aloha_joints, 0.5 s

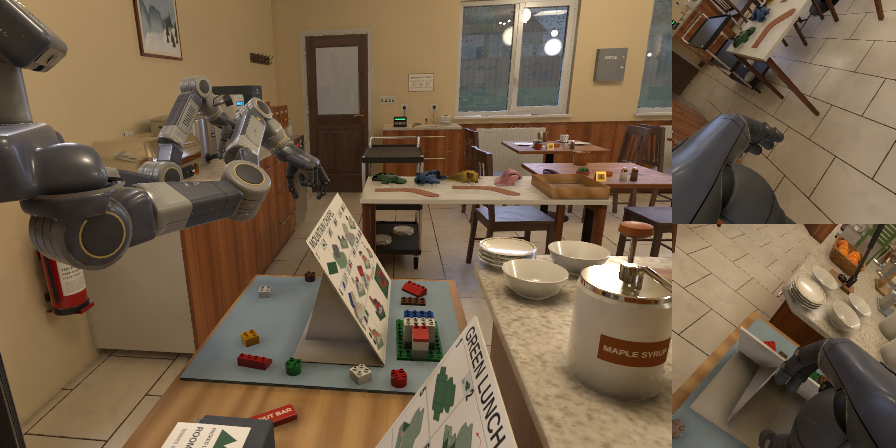R joints -20 92 -53 38 20 -106 80, 632 57 289, 7 4 -100, 77 -64 2, 46, tips 15 16 124, 24 77 125, 6 77 125, -10 40 66, -21 39 60. L joints 28 87 2 51 4 -101 -7, 620 471 357, 0 0 -100, -94 -34 0, 96, tips 15 12 123, 21 -106 124, 4 -106 125, -13 -107 122, -28 -104 102. Torso joints 548. Base. Camera 15 -914 548, 56 77 -29, 80 -60 -3
[0.491, 1.512, 0.032, 0.895, 0.064, -1.766, -0.123, 1.00, 0.015, 0.012, 0.123, 0.021, -0.106, 0.124, 0.004, -0.106, 0.125, -0.013, -0.107, 0.122, -0.028, -0.104, 0.102, -0.356, 1.605, -0.931, 0.661, 0.353, -1.851, 1.398, 0.48, 0.015, 0.016, 0.124, 0.024, 0.077, 0.125, 0.006, 0.077, 0.125, -0.010, 0.040, 0.066, -0.021, 0.039, 0.060, 0.548, 0.000, 0.000, 0.000]

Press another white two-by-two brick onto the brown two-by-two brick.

[0.491, 1.514, 0.032, 0.894, 0.064, -1.767, -0.123, 1.00, 0.015, 0.012, 0.123, 0.021, -0.106, 0.124, 0.004, -0.106, 0.125, -0.013, -0.107, 0.122, -0.028, -0.104, 0.102, -0.429, 1.390, -0.971, 0.767, 0.308, -1.843, 1.567, 0.48, 0.016, 0.016, 0.124, 0.024, 0.076, 0.125, 0.006, 0.077, 0.125, -0.010, 0.040, 0.066, -0.021, 0.039, 0.060, 0.547, 0.000, 0.000, 0.000]
